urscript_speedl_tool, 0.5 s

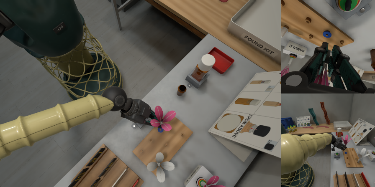R 32 683 113, 65 73 -23, 34 0 94, 13. Camera 784, -5 94 34, 100 5 0

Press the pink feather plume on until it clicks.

speedl(in_tool([0.136, -0.006, -0.101, -0.41, 0.00, -0.44]), a=5)
rq_move(255)
